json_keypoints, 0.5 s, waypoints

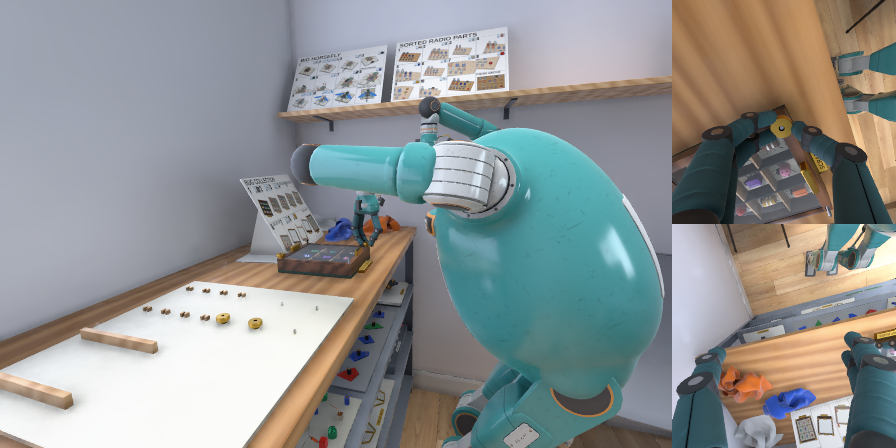R 291 -359 245, 0 0 -100, 0 100 0, 126, tips 0 -75 146, 12 74 147, -12 74 147. L 407 -101 60, 0 0 -100, -96 30 0, 14, tips 0 16 145, 12 -16 146, -12 -15 146. Base. Camera -43 822 299, 51 -84 -17, -86 -52 -3
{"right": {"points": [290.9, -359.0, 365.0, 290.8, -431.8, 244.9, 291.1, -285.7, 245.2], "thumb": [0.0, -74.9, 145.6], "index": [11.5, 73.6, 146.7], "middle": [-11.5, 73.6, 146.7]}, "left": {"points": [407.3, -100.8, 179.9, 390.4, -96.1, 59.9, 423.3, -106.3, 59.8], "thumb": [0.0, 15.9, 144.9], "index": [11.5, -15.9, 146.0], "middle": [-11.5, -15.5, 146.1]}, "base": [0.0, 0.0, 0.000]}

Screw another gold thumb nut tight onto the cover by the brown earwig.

{"right": {"points": [291.0, -358.5, 365.4, 290.9, -431.4, 245.3, 291.3, -285.3, 245.5]}, "left": {"points": [407.3, -100.7, 179.9, 388.8, -96.0, 59.9, 424.9, -106.2, 59.8], "thumb": [0.0, 18.1, 144.9], "index": [11.5, -17.7, 145.9], "middle": [-11.5, -17.8, 146.2]}, "base": [-0.1, 0.1, 0.000]}
